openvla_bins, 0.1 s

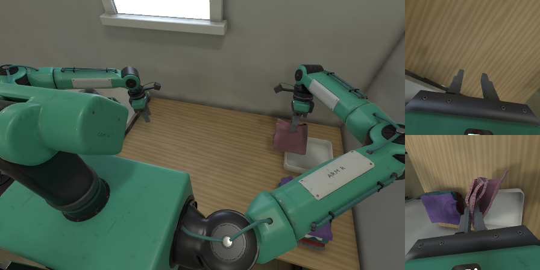R 359 -29 844, -5 85 52, 28 -48 83, 7. L -256 -88 997, 15 66 74, 5 74 -67, 38. Base. Camera 871, -5 -64 -77

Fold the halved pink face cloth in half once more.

134 129 127 128 128 128 10 128 128 128 128 128 128 89 128 128 128
